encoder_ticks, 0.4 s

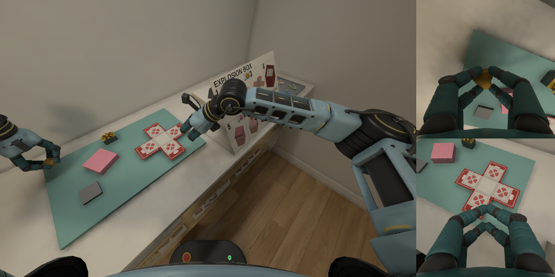R joints 87 29 -83 105 -95 56 -84, 476 78 922, 22 61 -76, 94 -33 0, 0, tips 19 -2 130, 19 7 131, -19 5 130, -19 -5 130. L joints 72 96 -68 96 -88 93 -26, 378 539 877, 0 0 -100, 90 -44 0, 8, tips 19 11 130, 19 -13 130, -19 -11 130, -19 13 130. Torso joints 582. Base. Camera 131 3 1279, 66 0 -75, 0 -100 0
3040,2377,1101,3238,966,2682,1093,0,19,-2,130,19,7,131,-19,5,130,-19,-5,130,2863,3138,1273,3142,1045,3110,1758,8,19,11,130,19,-13,130,-19,-11,130,-19,13,130,582,0,0,2048

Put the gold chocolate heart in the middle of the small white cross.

3039,2376,1100,3238,966,2682,1094,0,19,22,113,19,-32,100,-19,-31,101,-19,31,101,2868,3011,1306,3218,1020,3156,2175,0,19,10,129,19,-7,128,-19,-8,129,-19,6,128,582,0,0,2048
